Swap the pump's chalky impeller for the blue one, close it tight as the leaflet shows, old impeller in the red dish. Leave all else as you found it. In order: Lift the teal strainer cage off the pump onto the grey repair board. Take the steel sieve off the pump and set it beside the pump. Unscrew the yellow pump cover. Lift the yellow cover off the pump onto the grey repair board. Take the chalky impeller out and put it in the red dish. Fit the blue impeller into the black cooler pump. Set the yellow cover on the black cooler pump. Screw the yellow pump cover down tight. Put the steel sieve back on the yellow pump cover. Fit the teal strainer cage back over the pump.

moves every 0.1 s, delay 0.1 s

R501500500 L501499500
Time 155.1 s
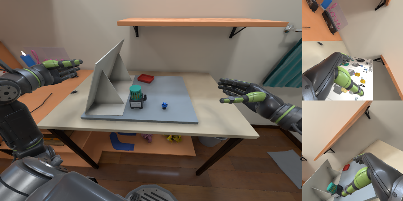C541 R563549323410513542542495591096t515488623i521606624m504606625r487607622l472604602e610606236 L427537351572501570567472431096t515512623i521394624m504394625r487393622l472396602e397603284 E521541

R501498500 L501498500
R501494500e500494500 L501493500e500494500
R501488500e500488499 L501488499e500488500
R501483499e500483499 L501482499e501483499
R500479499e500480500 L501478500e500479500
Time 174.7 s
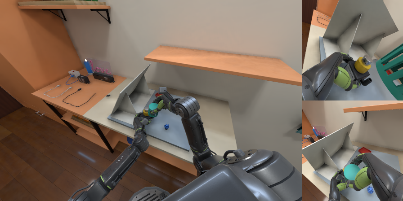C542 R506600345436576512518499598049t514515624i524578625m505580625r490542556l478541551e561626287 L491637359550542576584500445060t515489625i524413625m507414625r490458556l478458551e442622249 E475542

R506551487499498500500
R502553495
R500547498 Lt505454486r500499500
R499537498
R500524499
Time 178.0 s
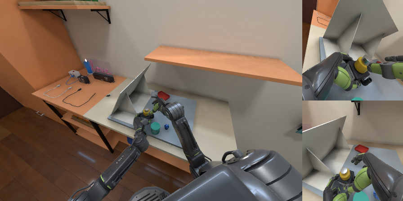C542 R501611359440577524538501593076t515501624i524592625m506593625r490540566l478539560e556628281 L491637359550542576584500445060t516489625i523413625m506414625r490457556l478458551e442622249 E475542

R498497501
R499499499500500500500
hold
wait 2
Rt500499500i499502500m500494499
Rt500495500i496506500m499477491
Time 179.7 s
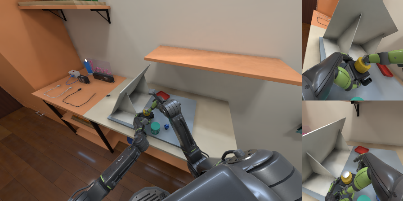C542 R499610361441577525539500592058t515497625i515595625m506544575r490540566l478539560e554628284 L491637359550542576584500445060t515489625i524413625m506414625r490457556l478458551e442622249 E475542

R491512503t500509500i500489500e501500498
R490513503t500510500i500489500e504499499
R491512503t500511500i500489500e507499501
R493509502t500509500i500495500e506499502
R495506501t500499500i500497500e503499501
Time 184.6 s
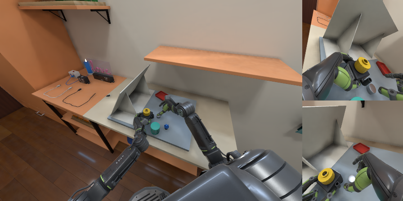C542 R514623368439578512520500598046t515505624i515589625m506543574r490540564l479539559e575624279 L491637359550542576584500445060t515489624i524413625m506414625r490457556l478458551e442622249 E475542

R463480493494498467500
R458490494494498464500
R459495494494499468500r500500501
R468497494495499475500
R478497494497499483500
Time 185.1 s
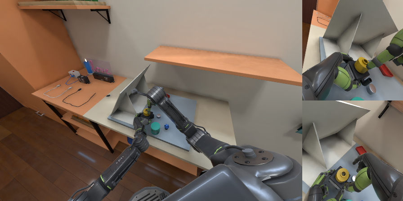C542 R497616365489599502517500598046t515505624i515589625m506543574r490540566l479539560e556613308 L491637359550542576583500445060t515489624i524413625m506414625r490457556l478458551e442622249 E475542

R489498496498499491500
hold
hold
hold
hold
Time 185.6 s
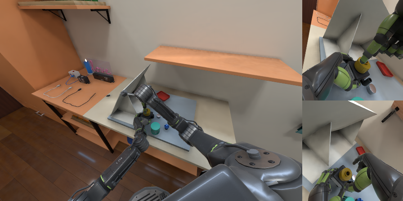C542 R493615364500600500516500599046t515505624i515589625m506543574r490540566l479539560e547609313 L491637359550542576583500445060t515489624i524413625m506414625r490457556l478458551e442622249 E475542

R499503499t500506500i500494500
R500508499
R500511498i500494500
R499513498501500501500t500504500i500494500
R499513499t500504500i500495500
R500511499i500495500
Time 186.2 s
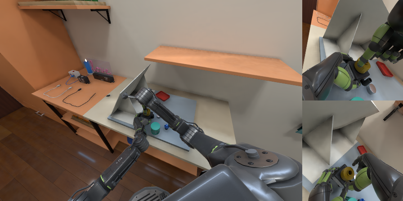C542 R493620364500600500516500599036t515511624i515581625m506543574r490540566l479539560e549611311 L491637359550542576583500445060t515489624i524413625m506414625r490457556l478458551e442622249 E475542

R500507498t500504500i500495500
R500504498t500504500i500495500
R499502499t500504500i500499500e503499502
Rt500504500i500501500
Rt500504500
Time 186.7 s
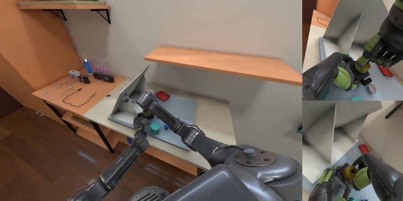C542 R493625364499600500516500599028t515516624i515575625m506543574r490540566l479539560e550613310 L491637359550542576583500445060t515489624i524413625m506414625r490457556l478458551e442622249 E475542

Rt501515497i502484497m500500499r500501499l500500499
R500498499t503532491i505467490m500500497r500500497l501500497
Rt505544483i507456482
Rm500500497r500500497l501501497
R499498498500498500500t504545482i506457481m500500497r500500497l501500497
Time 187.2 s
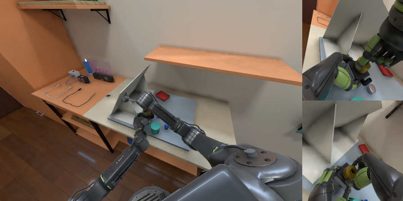C542 R493625364499600500516500599024t516520624i516573625m506543571r490540563l479539557e551612310 L491637359550542576584500445060t515489624i524413625m506414625r490457556l478458551e442622249 E475542

R499498499500496500500m500500497r500500497l500500498
R500498499500492500500m500500497r500500497l500500498
R500498499501487500500
R500499499501480500500i508456481m500500497r500501497l500501498
R499499498500472500500
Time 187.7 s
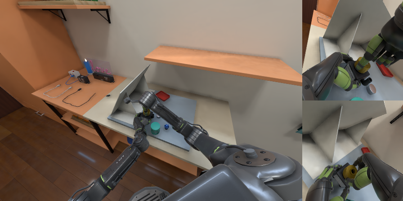C542 R493624364500600500501500600023t519520624i514574625m507543567r490540559l479539554e554612310 L491637359550542576584500445060t516489624i524413625m506414625r490457556l478458551e442622249 E475542

R499499498500459500500
R499499498500449500500t498543482i508455480m500501498r499501499l500501499
R499499498500445500500
R499499498500445501500
R500499499500445501500t504542482m500501499r500501499l500501499
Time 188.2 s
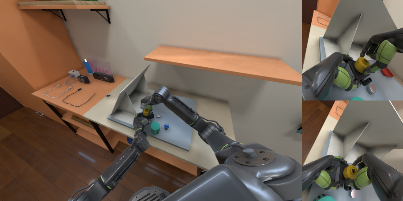C542 R493624364501600500426500567023t513521624i516575625m507544563r490541557l478541552e570607312 L491637359550542576584500445060t515489624i524413625m506414625r490457556l478458551e442622249 E475542

R500499500500445500500
R500499500500445500500
R499499499500445500500
R499499499500444500500t507542483r500501499
R499499498500446500500
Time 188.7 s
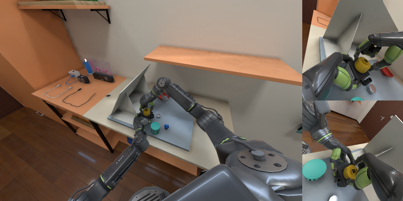C542 R493624364500600501404500471024t512522624i516575625m506545563r490542556l478542551e567596321 L491637359550542576584500445060t515489624i524413626m506414625r490457556l478458551e442622249 E475542

R500498498500455499500
R500498498500465499500
R500498498499480499500
hold
hold
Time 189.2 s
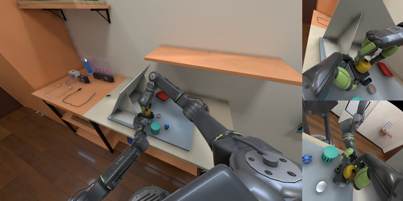C542 R493624364499600500439499421024t513521624i516575625m506545563r490543555l478542551e552587329 L491637359550542576584500445060t515489624i524413626m506414625r490457556l478458551e442622249 E475542

R498499498501501500500t505533489i504464487
R496499499501502500500t502512498i501487498
R496498499500504500500t500499500i499501500
R497499499500508500500t500497500i498504500
R498499499500517500500t499496499i498506500
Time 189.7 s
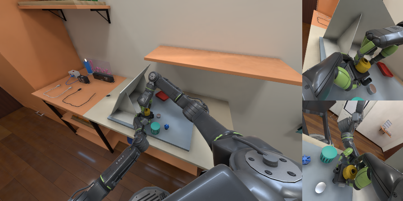C542 R492624364499600500436500423027t514518624i517576625m506545563r490543555l478542551e551587329 L491637359550542576584500445060t515489624i524413626m506414625r490457556l478458551e442622249 E475542

R500499499500528500500t500490500i498511500m500499505r500498504l500498504
R501499499500541500500t501491500i499506500m500499506r500499503l500499503
R501499499500551500500t501495500i499500500m500500506r500498507l501498506
R501499498500555500500t501501500m500500506r500499504l501500503
R501499498500556500500m500500505l500500503e528518478
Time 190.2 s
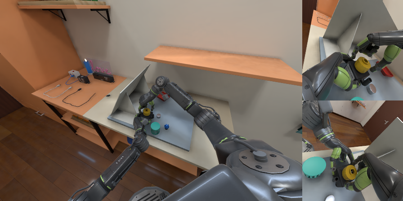C542 R492624364500600501401500483040t515509624i515583626m506544569r490541561l478540556e565595322 L491637359550542576584500445060t515489624i524413626m506414625r490457556l478458551e442622249 E475542

R500498498500556500500m500499504r500500502l500500502
R500498498500557500500r500500502
R500499498500557500500r500500502e492518487
R500499498500556500500r500500502l501500501
R500499499500557500500r500500502
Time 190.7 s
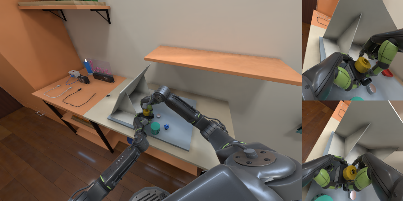C542 R493624364500600500437500577037t515511624i515582626m506543574r490540564l478540558e572604313 L491637359550542576584500445060t515489624i524413626m506414625r490457556l478458551e442622249 E475542

R500499498500555500500l500499501
R499498498500546499500
R499498498500535499500
R500499498500520499500
R500500498
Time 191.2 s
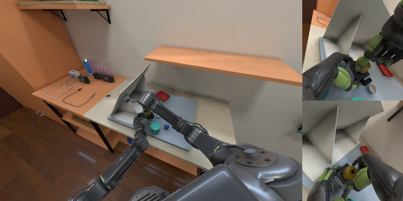C542 R493624364498600501514499599037t515511624i515582626m506543574r490540566l478539560e554611311 L491637359550542576584500445060t515489624i524413626m506414625r490457556l478458551e442622249 E475542

hold
hold
Rt500506500i500494500
R500498498500499499500t500512500i500488500
R500498498500498500500t500512500i500488500
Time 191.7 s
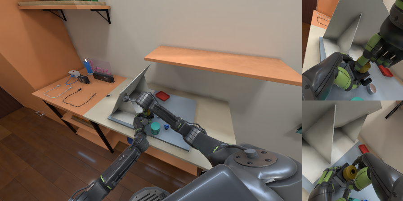C542 R493624364499600501516500599032t515514624i515579626m506543574r490540566l478539560e552611311 L491637359550542576584500445060t515489624i524413626m506414625r490457556l478458551e442622249 E475542

R500499499500497500500t500509500i500497500
R500499499500497500500t500505499i501491498m500500499r500500499l501500499
R500499499500494500500t501514497i503482496m500500497r500500497l501500497
R499499499500484500500t501521494i503475493
R499499499500473500500t501522495i503477494m500500497r500500497l501500497
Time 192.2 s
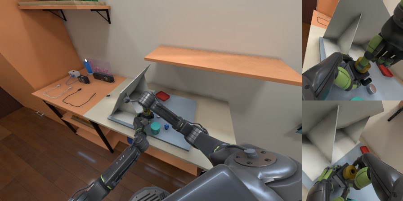C542 R493624364499600500507500600025t515518624i515574626m507543572r490540564l479539558e554611311 L491637359550542576584500445060t515489624i524413626m506414625r490457556l478458551e442622249 E475542

R499499499500459500500t501524494i503475493m500500497r500500497l501501497
R499499499500449500500m500500497r500500497
R499499499500444500500m500500497r500500497l500500498
R498499500500444500500t501523495m500500497r500500497l500500498
R498499500500445501500
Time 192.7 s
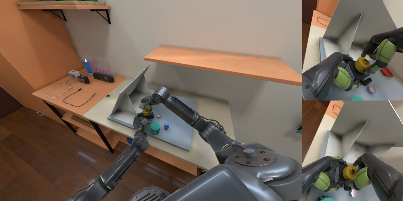C542 R493624364501600500429500570025t515519624i514573625m507543567r490540560l479539554e570606312 L491637359550542576584500445060t515489624i524413626m506414625r490457556l478458551e442622249 E475542

R498499499500445501500m500500497r500501498l500501498
R498499499500445500500
R498499499500444500500
R498499499500443500500m500501499r499501499l500501499
R499499498500444500500
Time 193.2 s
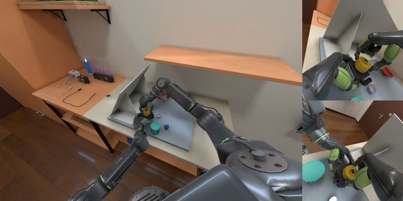C542 R492624364500600501403500475025t516518624i514573625m507543564r491541557l479540552e568595321 L491637359550542576584500445060t515489624i524413626m506414625r490457556l478458551e442622249 E475542

R499498498500452500500
R499498498500464500500t499524494m500501499r500501499l500501500
R499499498500479499500
R500499498500492499500
hold
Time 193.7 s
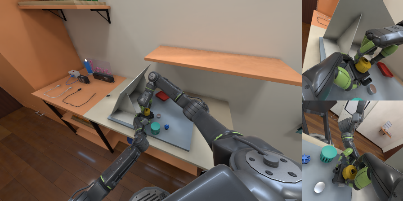C542 R492624364499600501439500421026t516518624i514573625m507545563r490542556l478542551e551586329 L491637359550542576584500445060t515489624i524413626m506414625r490457556l478458551e442622249 E475542

hold
R499499498500501499500t499516497i503483497r500501500
R499499498500502499500t499506499i501494499
R499499498500504500500t500499500i500501500r500499500
R500499499500507500500t500497500i499503500r500499500
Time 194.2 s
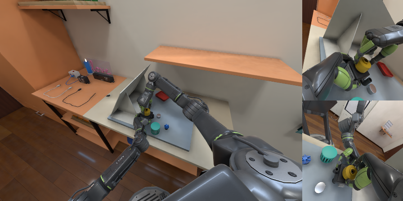C542 R492624364500600500437500422027t516517624i514574625m507545563r490543556l478542551e551586329 L491637359550542576584500445060t515489624i524413626m506414625r490457556l478458551e442622249 E475542

R500499499500517500500t500496500i499504500
R500499499500528500500t500493500i500509500m500499505r500498502l500500502
R501499499500541500500t500495500i501507500m500499506r500499506l501498505
R501499499500551500500t499498500i501504500m500500506l501497504
R501499499500555500500i501500500m500500506r500500503l501498505
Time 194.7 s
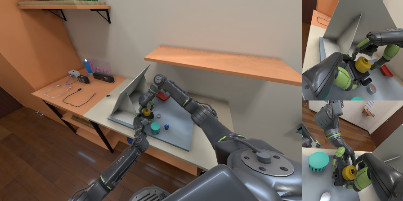C542 R492624364500600500407500463038t516510624i514583625m507544568r490540560l479541554e561592325 L491637359550542576583500445060t515489624i524413626m506414625r490457556l478458551e442622249 E475542

R501498498500556500500m500499505r500500502l500500503
R500498498500555500500m500499504r500500502l500500503e519516481
R500498498500554501500r500500502
R499499498500555501500r500500502
R500499498500556500500r500500502
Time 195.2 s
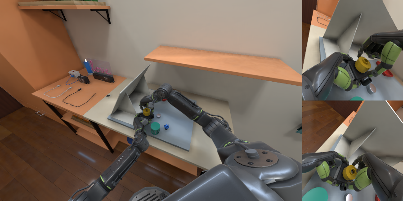C542 R493624364500600500421499561037t515511624i515582625m507543574r490540564l479539559e574601315 L491637359550542576583500445060t515489624i524413626m506414625r490457556l478458551e442622249 E475542

R500499498500557499500l500500501
R500498498500556499500
R499499498500547499500
R499499498500536499500
R500499498500521499500
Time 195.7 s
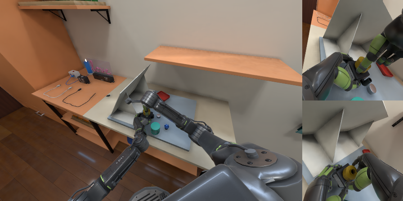C542 R493624364499600501504499600037t515511624i515582625m507543574r490540566l478539560e559609312 L491637359550542576583500445060t515489624i524413626m506414625r490457556l478458551e442622249 E475542

Lt506454486i498526496m500524495
R500499498
hold
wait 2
Rt500511500i500489500
R500499499500499500500t500512500i500488500
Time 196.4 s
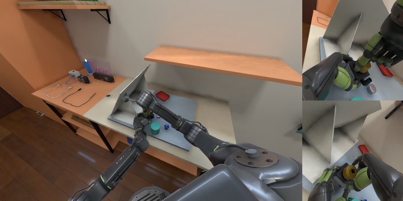C542 R493624364500600501516499599037t515511624i515582625m507543574r490540566l478539560e553610312 L491637359550542576584500445060t515489624i524413625m506414626r490457556l478458551e442622249 E475542

R500499499500498500500t500511500i500488500
R499499499500498500500t501501499i501496499
R499499499500497500500t501510498i502488497m500500498r500500498l501500498
R500499498500494500500t502519496i503480495m500500497r500500497
R500498498500484500500t501522495i502478494m500500497l501500497
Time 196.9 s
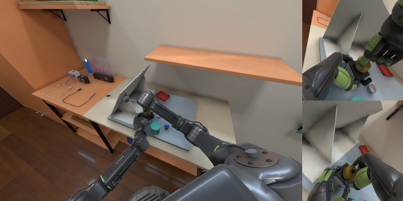C542 R493624364500600501513500599026t515518624i515574625m507543573r490540565l479539559e554610312 L491637359550542576584500445060t515489624i524413625m506414626r490457556l478458551e442622249 E475542

R499498499500473500500t501523495i503476494m500500497r500500497
R499499499500459500500m500500497r500500497l500500497
R499499499500449500500m500500497r500500497
R499499499500444500500m500500497r500500497l500500498
R499499499500443501500m500500497r500500497l500501498
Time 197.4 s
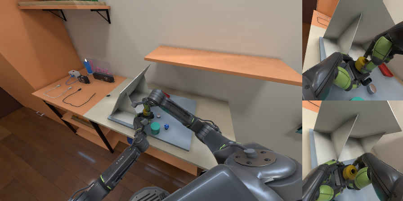C542 R493624364500600500454500589025t515519624i516574625m507543568r490540561l479539555e568606313 L491637359550542576584500445060t515489624i524413625m506414626r490457556l478458551e442622249 E475542

R498498499500445501500
R498499499500446501500m500500497r500501498l500501498
R498499499499445500500
R498499499500444500500
R498499498500443501500i502477494m500501499r499501499l500501499
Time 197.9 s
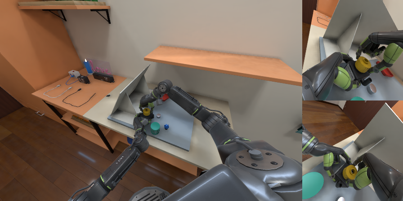C542 R492624364500600500400500506025t515519624i516573625m507543564r491541557l479541552e572596320 L491637359550542576584500445060t515489624i524413625m506414626r490457556l478458551e442622249 E475542

R498498498500444501500
R499498498500452500500
R499498498501463500500m500501500r500502499
R499498497501479500500
hold
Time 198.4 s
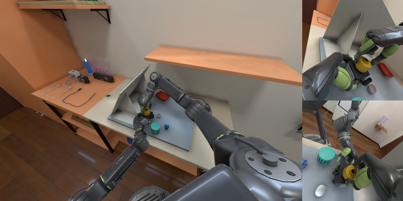C542 R492624364499600500434500425025t516519624i515573625m507545563r490542556l478542551e553586329 L491637359550542576584500445060t516489625i524413625m506414626r490457556l478458551e442622249 E475542

hold
hold
Rt500519496i502482496
R499499499500502500500t500507499i501493499
R499499499500504500500t500499500i500501500
